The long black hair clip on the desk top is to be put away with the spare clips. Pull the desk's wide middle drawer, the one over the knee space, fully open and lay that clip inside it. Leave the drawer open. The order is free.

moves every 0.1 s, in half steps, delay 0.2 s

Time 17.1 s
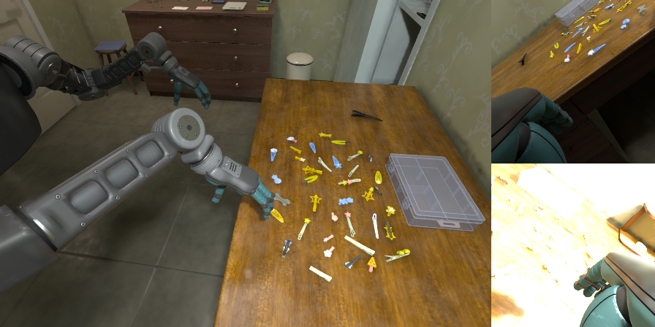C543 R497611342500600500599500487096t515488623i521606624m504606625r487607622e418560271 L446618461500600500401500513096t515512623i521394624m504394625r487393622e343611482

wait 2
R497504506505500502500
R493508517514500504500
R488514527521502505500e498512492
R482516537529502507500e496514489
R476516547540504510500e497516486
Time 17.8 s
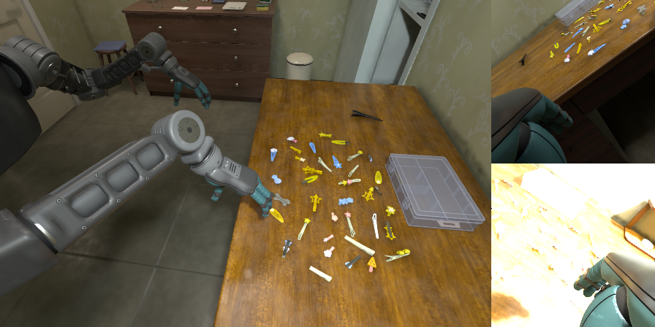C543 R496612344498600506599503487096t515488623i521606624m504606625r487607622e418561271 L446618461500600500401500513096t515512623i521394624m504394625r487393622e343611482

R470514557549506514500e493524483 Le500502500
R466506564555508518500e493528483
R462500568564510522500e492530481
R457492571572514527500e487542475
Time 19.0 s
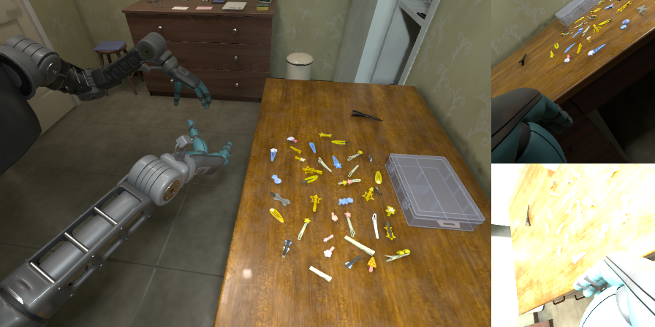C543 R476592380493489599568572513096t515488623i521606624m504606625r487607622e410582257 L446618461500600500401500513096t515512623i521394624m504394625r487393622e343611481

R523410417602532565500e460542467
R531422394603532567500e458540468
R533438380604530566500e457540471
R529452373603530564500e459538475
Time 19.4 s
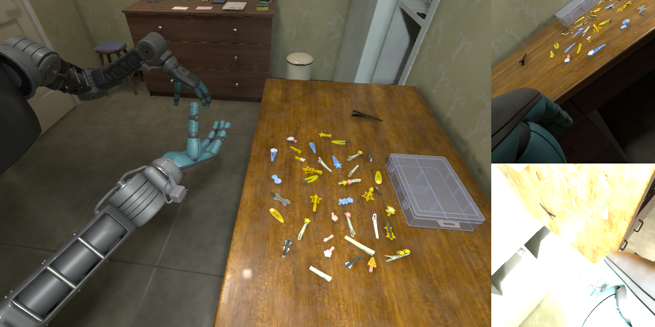C543 R482571365536431563539572557096t515488623i521606624m504606625r487607622e402590250 L446618461500600500401500513096t515512623i521394624m504394625r487393622e343611481

R524476369601530564500e459536479
R518504370595530562500e460530481
R507530375592530560500e460526481
R497550386584530559500e463524482
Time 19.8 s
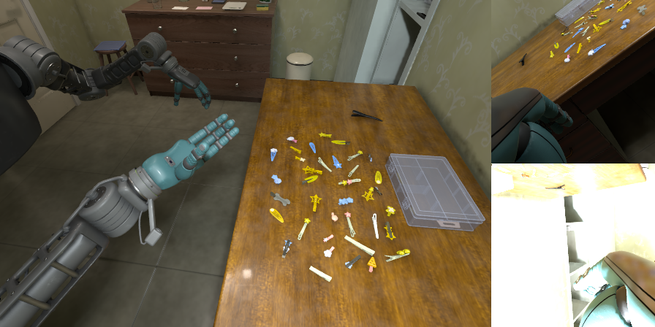C543 R489563335577437495530530590096t515488623i521606624m504606625r487607622e393597244 L446618461500600500401500513096t515512623i521394624m504394625r487393622e343611481

R484564399576528556500e464520483
R472572415568528554500e465518485
R464574429562528551500e468514488
R455572442553528547500e473512488
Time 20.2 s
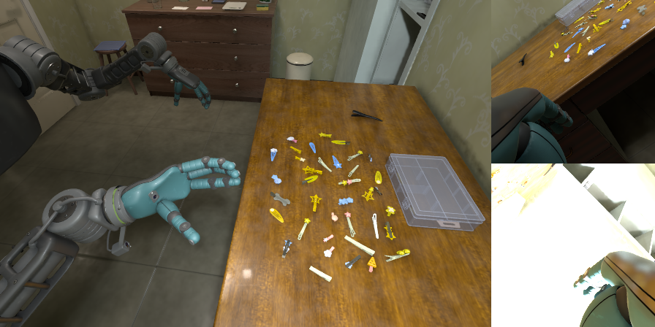C543 R488576309588490453546490588096t515488623i521606624m504606625r487607622e385602240 L446618461500600500401500513096t515512623i521394624m504394625r487393622e343611481

R450568454546526543500e474510489
R449562464537524539500e476508490
R448554471531520536500e479506491
R452546478525518530500e482504492
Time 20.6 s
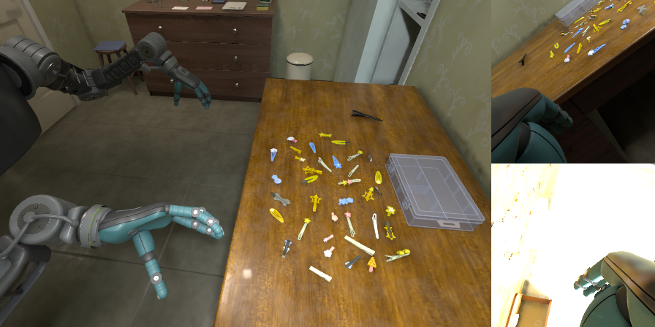C543 R477593297572539443568478571096t515488623i521606624m504606625r487607622e378605237 L446618461500600500401500513096t515512623i521394624m504394625r487393622e343611481

R456536483521516525500
R464526488515512519500
R476520493510508515500
R485510497505506509500
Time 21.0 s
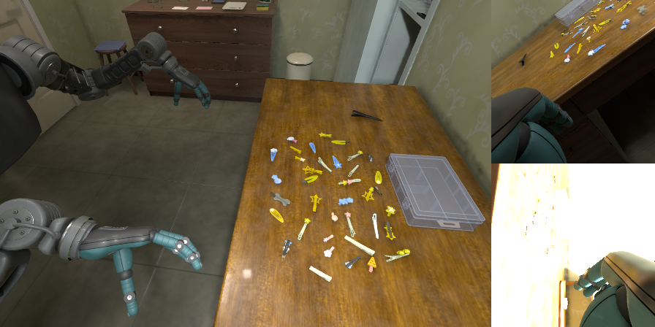C543 R466604293554562444580482558096t515488623i521606624m504606625r487607622e374606235 L446618461500600500401500513096t515512623i521394624m504394625r487393622e343611481

R495504498
R499502498501500502500
hold
R500500500500500500500
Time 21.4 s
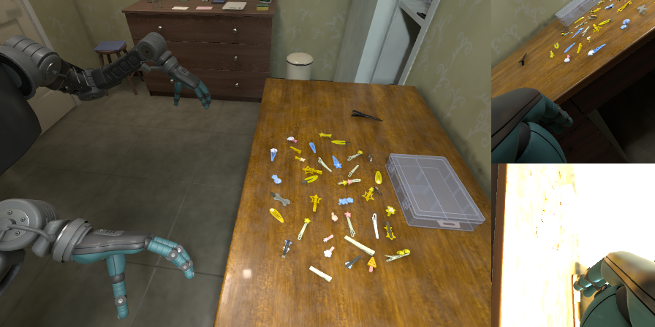C543 R463606292549567444583485554096t515488623i521606624m504606625r487607622e372606235 L446618461500600500401500513096t515512623i521394624m504394625r487393622e343611481

hold
Rt509505502i500504498m500501500
Rt540530500i501512494m500511498r500505499
Rt559560485i504528483m500527493r498515494
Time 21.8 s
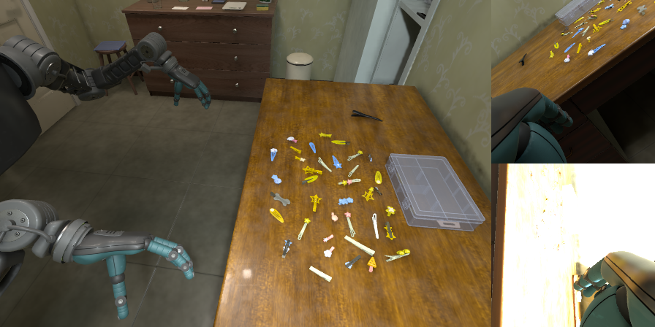C543 R463606292549567445582485554096t515488623i521606624m504606625r487607622e372606235 L446618461500600500401500513096t515512623i521394624m504394625r487393622e343611481

Rt549585465i505536474m500535486r497524488
Rt508589452i505530476m500530483r496526484
Rt483562463i503514486
Rt483528483m501509492
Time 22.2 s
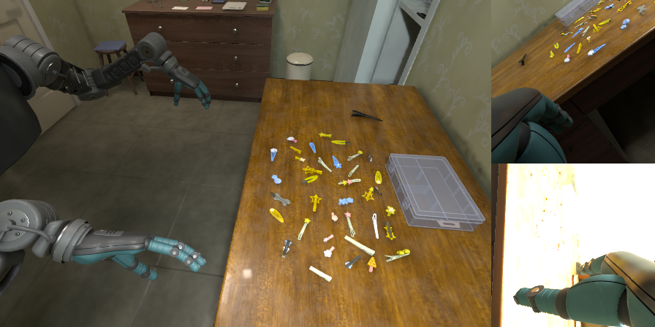C543 R463606292549567445582485554065t580556602i525635607m504637616r485626614e372606235 L446618461500600500401500513096t515512623i521394624m504394625r487393622e343611481

Rt489508496i500497503m501503498
Rt497501500i498478514m500488508r500495503
Rt500498502i497454514m500462514r502476510
Rt504495504i497449506m500444507r503454508
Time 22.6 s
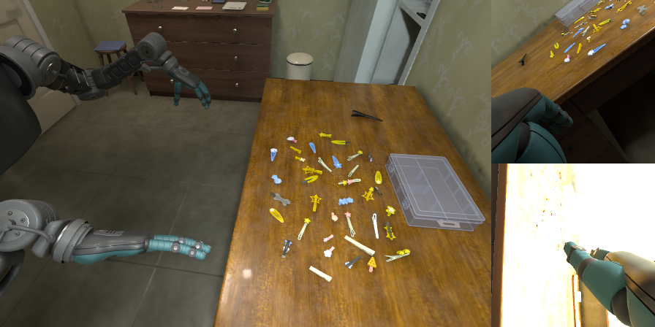C543 R463606292549567445582485555030t561600576i527641600m505649606r483638604e372606235 L446618461500600500401500513096t515512623i521394624m504394625r487393622e343611481

Ri498462495m500452498r503451499
Rt504497501r502465491
Rt502499500i500493496m500491496
Rt501499501i500497497m500496497
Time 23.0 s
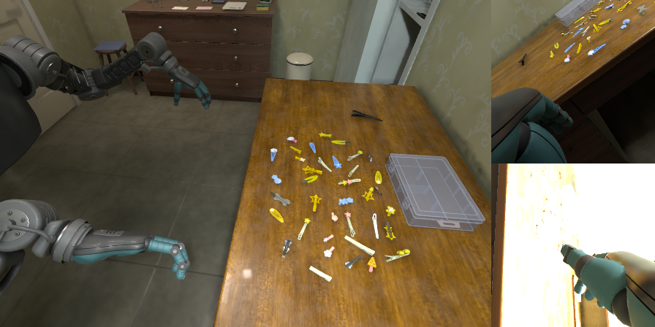C543 R463606292549567445582485555000t563597579i523585608m504591615r487588611e372606235 L446618461500600500401500513096t515512623i521394624m504394625r487393622e343611481

Ri500498498 Lt500499500i500501500m500501500r500502500
R490508507494498497500 L508498502500494500500t500496501i500502501
R478520519484494495500 L519496506500486500500t500499500i500502501
R462538534470488491500 L536494512502474499500t500497501i500503501m500504500r500503500
